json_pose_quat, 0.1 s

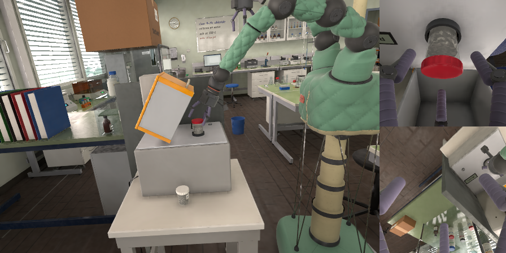R 493 45 735, 0 0 -100, 0 100 0, 102. L 726 227 334, 49 8 -87, -57 78 -25, 82. Camera 556 1257 646, 20 -93 -31, -98 -18 -9
{"right": {"position": [0.493, 0.045, 0.735], "rotation": [0.001, 0.000, -1.000, 0.001], "gripper": 0.102}, "left": {"position": [0.726, 0.227, 0.334], "rotation": [0.253, -0.325, 0.910, -0.047], "gripper": 0.082}}

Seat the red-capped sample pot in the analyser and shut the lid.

{"right": {"rotation": [0.001, 0.000, -1.000, 0.000]}, "left": {"position": [0.695, 0.224, 0.379]}}
